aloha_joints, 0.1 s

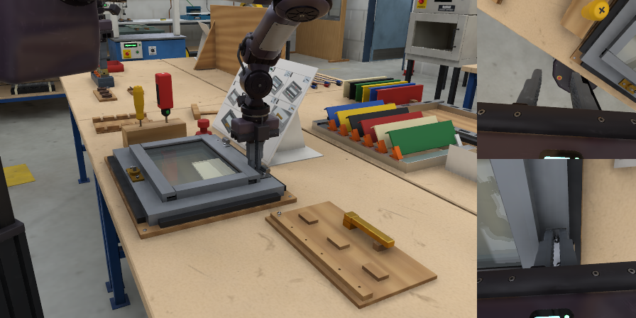R joints 83 50 -111 98 -63 -8 -104, 448 -249 52, 0 0 -100, 87 -49 0, 8. L joints 129 59 -124 127 -79 15 -27, 384 246 268, 0 0 -100, -1 -100 0, 40. Torso joints 848. Base. Camera -361 -764 452, 76 53 -37, 57 -82 0
[2.252, 1.027, -2.158, 2.221, -1.383, 0.270, -0.463, 0.36, 1.442, 0.871, -1.945, 1.706, -1.107, -0.145, -1.811, 0.07, 0.848, 0.000, 0.000, 0.000]

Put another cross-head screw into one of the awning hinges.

[2.251, 1.026, -2.158, 2.220, -1.383, 0.270, -0.463, 0.36, 1.441, 0.870, -1.945, 1.705, -1.106, -0.145, -1.811, 0.21, 0.848, 0.000, 0.000, 0.000]
